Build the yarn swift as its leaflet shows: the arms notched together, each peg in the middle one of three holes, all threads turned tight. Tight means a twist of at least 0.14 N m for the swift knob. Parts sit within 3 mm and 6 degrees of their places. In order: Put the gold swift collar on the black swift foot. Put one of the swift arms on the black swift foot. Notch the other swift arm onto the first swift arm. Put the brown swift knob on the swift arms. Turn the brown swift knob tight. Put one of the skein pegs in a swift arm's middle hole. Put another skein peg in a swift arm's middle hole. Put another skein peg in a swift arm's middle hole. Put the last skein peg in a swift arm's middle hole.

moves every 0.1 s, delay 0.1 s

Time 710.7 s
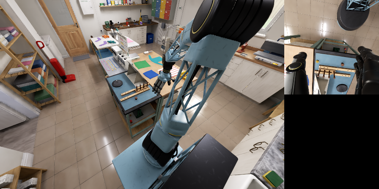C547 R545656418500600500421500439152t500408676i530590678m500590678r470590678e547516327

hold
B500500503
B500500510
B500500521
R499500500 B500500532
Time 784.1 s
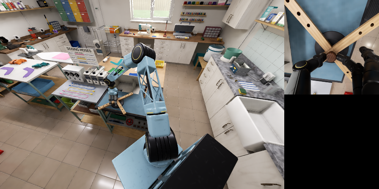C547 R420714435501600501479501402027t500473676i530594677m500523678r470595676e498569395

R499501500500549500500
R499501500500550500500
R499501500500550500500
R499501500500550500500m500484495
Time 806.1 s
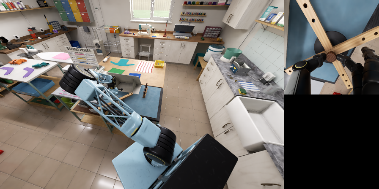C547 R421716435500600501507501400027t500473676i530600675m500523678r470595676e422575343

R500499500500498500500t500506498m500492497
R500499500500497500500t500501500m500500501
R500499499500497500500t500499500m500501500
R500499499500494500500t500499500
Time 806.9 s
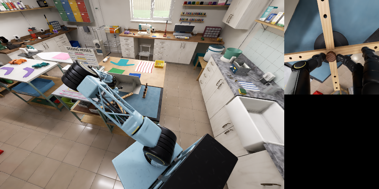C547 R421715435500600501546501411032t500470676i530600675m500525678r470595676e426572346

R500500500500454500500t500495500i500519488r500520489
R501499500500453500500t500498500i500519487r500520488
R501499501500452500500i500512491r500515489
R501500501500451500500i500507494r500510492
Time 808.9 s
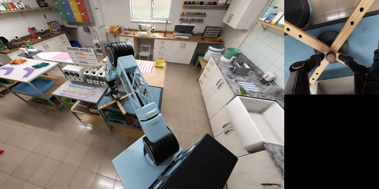C547 R420715435501600500407501537043t500465676i530625657m500532678r470624657e469559377

R500500500499448500500
R500501499499448500500
R500500499500449500500
R501500499500450500500
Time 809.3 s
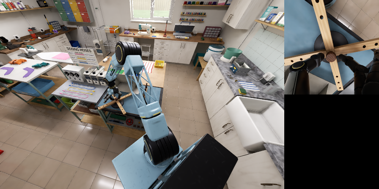C547 R420716435501600500408501461043t500465676i530625657m500532678r470624657e478561383

R501500499500450500500
R501501499500450500500
R500500500500450500500
R500500500500451500500
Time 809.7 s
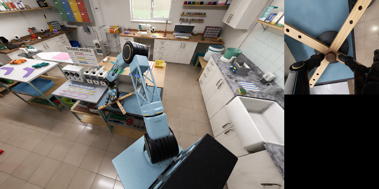C547 R420715434500600501459501409043t500465676i530625657m500532678r470624657e487563388

R501500500499452500500
R501500500500460500500
R500500500500478500500
hold
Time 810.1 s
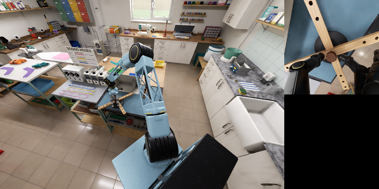C547 R420715434500600501521501402043t500465676i530625657m500532678r470624657e496568393

hold
hold
R501499501t500503500m500498500
Rt500505500m500496500
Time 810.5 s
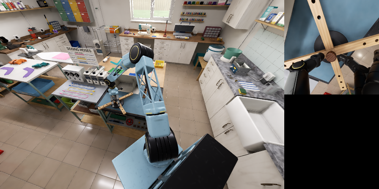C547 R420715434500600501523501403043t500465676i530625657m500532678r470624657e496568394

R500500500t500505500
Rt500505500m500496500
Rt500505500m500496500
Rt500505500m500496500
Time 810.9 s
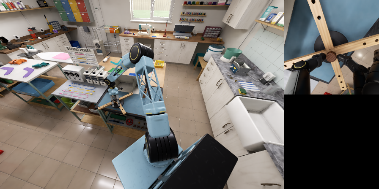C547 R420715435500600501523501403034t500471676i530625657m500527678r470624657e496568394

Rt500499500m500496500
Rt500499500m500496500
Rt500507498i500498502m500491498r500499501
Rt500516495i500494505m500481493r500496504
R500500500t500523491i500493506m500471487r500492507
Ri500492506m500471487r500491507
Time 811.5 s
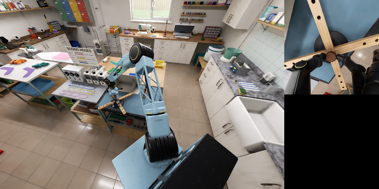C547 R420715434500600501522501403028t500473676i530623659m500523678r470623658e496568394

R500500499500507500500t500522492i500492506m500470487r500492506
R500499499500525500500i500492506r500492506
R500499499500541500500i500492505r500492505
R499499499500548500500i500492505r500492505
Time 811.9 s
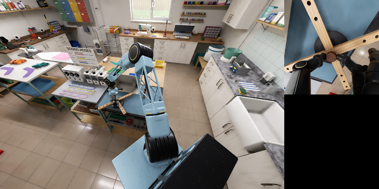C547 R420716434500600500507500400026t500474675i530613666m500523677r470613666e494567393

R499499499500550500500i500492505
R500499500500550500500i500492505r500493504
R499499500500551500500i500492505
R499499499501552500500i500493504r500494503
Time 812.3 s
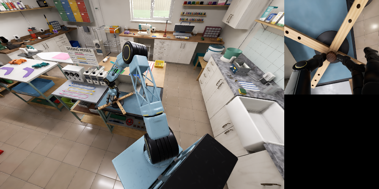C547 R420716435500600500439500420026t500474675i530604672m500523677r470605672e486563388

R499499499501552500500
R499499500500552500500i500498501r500497501
R499499500500553500500r500497501
R499499500500554500500r500497501
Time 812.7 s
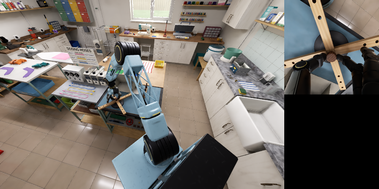C547 R420716435500600500401500485026t500474676i530597676m500523677r470598675e476560382

R499499500500555500500
R499499500500555500500
R499499500500554500500
R500499500500554500500
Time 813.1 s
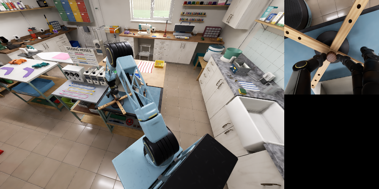C547 R420716435500600499421501561026t500474676i530597676m500523677r470596676e467559376

R500499500501554500500
R500499500501554500500
R500499500500554500500
R500499501500555500500
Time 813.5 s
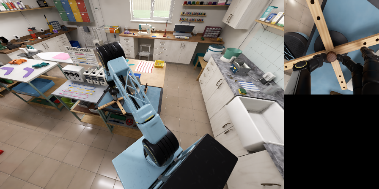C547 R421716435500600499489501599026t500474676i530597676m500523677r470596676e458559369

R500499501500554500500e481503486
R501499500500552500500
R501499501500552500500
R501499501500552500500
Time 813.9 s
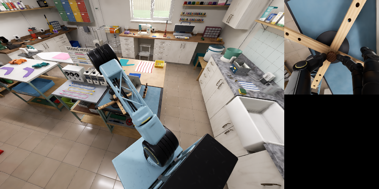C547 R421716435499600499563501577026t500474676i530597676m500523677r470596676e450560364

R501499500501551500500
R501499500500550499500
R501499500500550499500
R501499500500550500500
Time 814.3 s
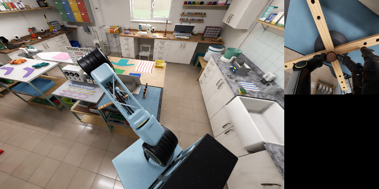C547 R421716435499600500599501512026t500474676i530597676m500523677r470596676e441563357

R501499500500550500500
R501499500500549500500
R501499500500548499500
R501499500500547499500
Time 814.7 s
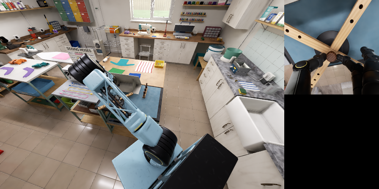C547 R421716435499600500582501442026t500474676i530597676m500523677r470596676e432567350

R501499500500546500500
R501499500500545500500
R501499500500531500500
R498500499
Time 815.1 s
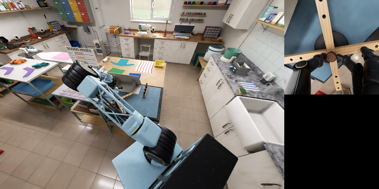C547 R421716435500600501527501404026t500474676i530597676m500523678r470596676e425573345

hold
R499500499500500500500
hold
hold
Rt500513496m500481493r500499500
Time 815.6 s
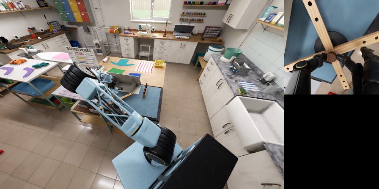C547 R421715435500600501516501401026t500474676i530597676m500523678r470595676e424573344

Rt500502499m500497499r500499500
Rt500499500m500501500r500501500
Rr500501500
Rt500499500
Rm500501500
R501501500t500496500m500504500
Rt500492500i500512493m500509500r500513493
Rt500490499i500520488r500517491
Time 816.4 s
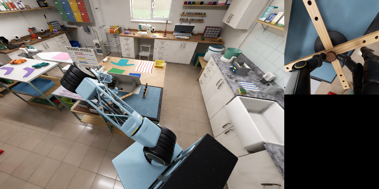C547 R421715435500600501516501401032t500471676i530597676m500526678r470596676e424573344

Rt500494500i500520487m500506500r500519488
Ri500513490r500515489
Ri500506495r500512490
R500495500i500509492r500509493
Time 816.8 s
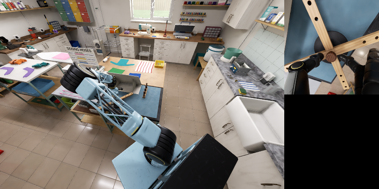C547 R421716435500600501516501401048t500463676i530616664m500534678r470615664e424573344

R500484500
R502470501t500501500
R504457502
R509451506i500505496
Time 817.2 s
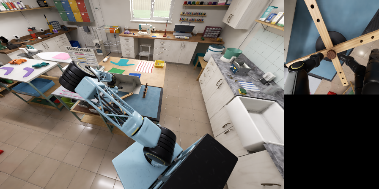C547 R421709435500600501516501401049t500463676i530621660m500534678r470625657e425570342

R516451512500499500500
R523456519499497499500i500503497
R530462524498494499500
R534467527498492499500
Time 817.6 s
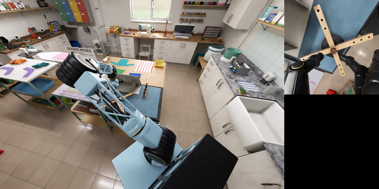C547 R427689440500600501518501402048t500463676i530625657m500534678r470625657e432559341

R537471529499492500500e520493520
R538473529499492500500
R538475530499491499500
R539474531499491499500
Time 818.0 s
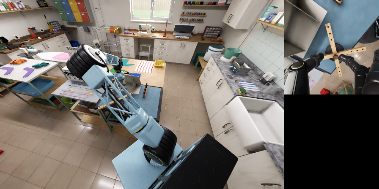C547 R442676452500600499530499405048t500463676i530625656m500534678r470625657e441555349

R539474530499492500500
R541476530499492500500
R542480531499491499500
R542486532499491499500
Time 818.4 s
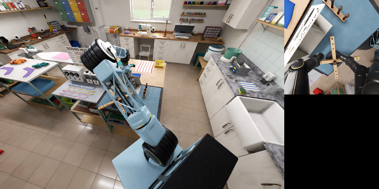C547 R459665465501600497542497409048t500463676i530625656m500534678r470625657e451554359

R543494532499492499500
R544502531499492499500
R543511530499491500500
R542518529499492500500
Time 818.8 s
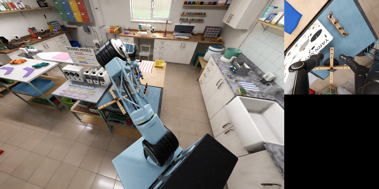C547 R477662478503600495553494416048t500463676i530625656m500534678r470625657e461558372

R542525526500493499500
R540529524500494499500
R537532523
R536535522e518529526
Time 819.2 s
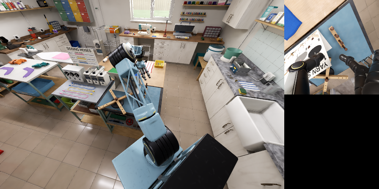C547 R495672490505600494562492422048t500463676i530625656m500534678r470625657e471568385

R532540520e516530524
R526543516e515530521
R519547512e512529518
R512546508e507527514
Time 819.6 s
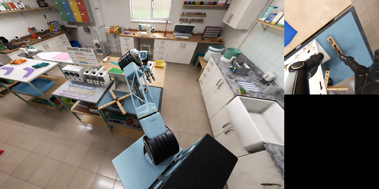C547 R508688498505600493563492423048t500463676i530625656m500534678r470625657e479582396

R506537504e503520509
R502525501e501512505
R501511500e499504501
R500503500501500500500e498501500
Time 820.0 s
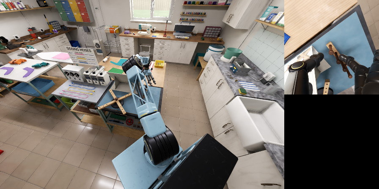C547 R512704500504600494563492423048t500463676i530625656m500534678r470625657e482591401

hold
hold
hold
R499513500t500503500m500497500
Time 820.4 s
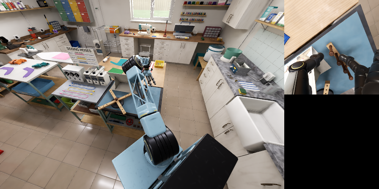C547 R512705500504600494563493423048t500463676i530625656m500534678r470625657e481591401

R499526500t500505500m500495500
R500535501t500505500i500499501
R500534501t500502500
R500531499t500507498i500495504m500490497r500498502
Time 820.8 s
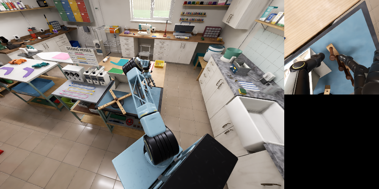C547 R512714500504600494563493423040t500467676i530625656m500531678r470625657e481597402

R500525500t500501500i500499500m500499500r500500499
R500515500t500505499i500498502m500493499r500499501
R500505500t500499501i500503498m500503502r500502498
Rm500503501r500504496
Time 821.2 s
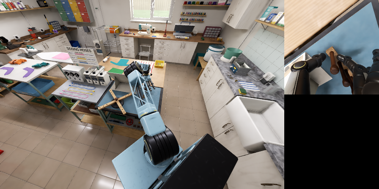C547 R512725500504600494563493423032t500470675i530623658m500526677r470622660e482603405

Rr500503497
R501500500r500503497
Rr500504496
Rt500502500m500498500r500503497
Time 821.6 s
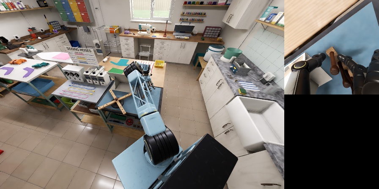C547 R512725501504600494563493423035t500470676i530625657m500528678r470622660e482603405

R499500500t500505500m500495500
Rt500505500
Rt500505500m500495500
Rt500505500m500495500
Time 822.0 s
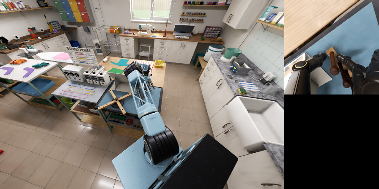C547 R512725501504600494563493422029t500473676i530625657m500525678r470621660e482603405

Rt500505500m500495500
Rt500505500m500495500
Rt500505500m500495500
Rt500505500m500495500
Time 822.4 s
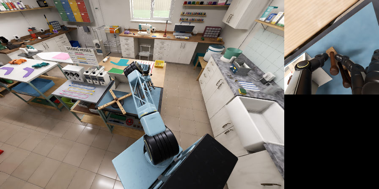C547 R512725501504600494563493422018t500479676i530625657m500519678r470621660e482603405

Rt500505500m500495500
Rt500501500m500499500
Rt500504498i500499501m500493497r500502498
Rt500507497i500495504m500486494r500499501
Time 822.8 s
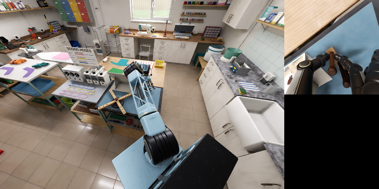C547 R512725501504600494563493422011t500482676i530625657m500517679r470621660e482603405

Rt500511495i500491508m500482492r500495504
R500499500r500492506
R500493500t500511496i500492506m500483493r500492506
R500486500i500492506r500492506
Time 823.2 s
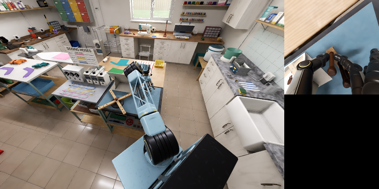C547 R512725501504600494563493422009t500483675i530617663m500515678r470616664e482603405

R500483499i500492506r500492505
R500484499i500492505r500495503
R500490500i500496502m500482493
Rr500496502
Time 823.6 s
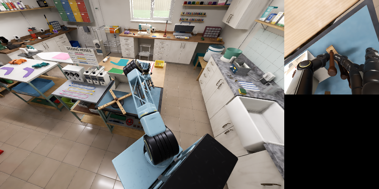C547 R512719500504600495563493422008t500483675i530608670m500515678r470606671e482599403

Ri500496502r500495503
Ri500494503r500495503
R500499500
Ri500495503r500498501
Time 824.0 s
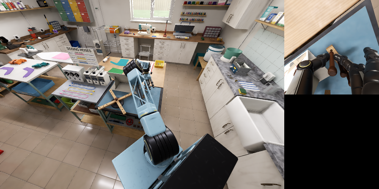C547 R512718500504600495563493422008t500483675i530603673m500515678r470602673e482599403

R500497500i500495502
R500484499
R498468499
R495453499i500498501r500499500
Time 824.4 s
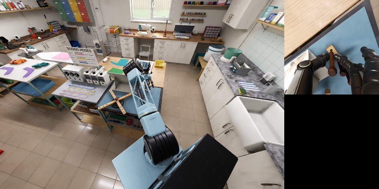C547 R512716500504600494563493423008t500483675i530596676m500515678r470600675e482597403

R491447497
R486445497e491473486
R481446496r500497501
R475449495
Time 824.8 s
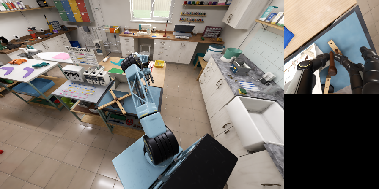C547 R508694500504600495563493422008t500483675i530595676m500515678r470599675e479585398

R470452493r500496501
R465456492
R461459491
R458463491
